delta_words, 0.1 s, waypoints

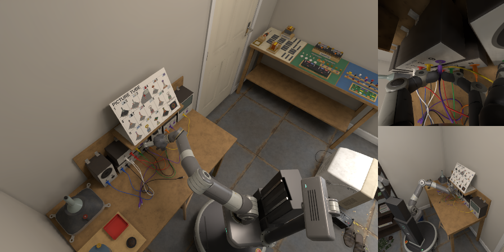R -209 1329 782, -84 54 -1, 45 72 53, 4, tips 0 -17 158, 30 126 156, 0 10 161, -30 126 155. Camera 1460, 6 81 59, 100 -7 0

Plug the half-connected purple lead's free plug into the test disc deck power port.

R left 4 away 2 tipaway 0 close 3t500522485i500500500m500466471r500500499
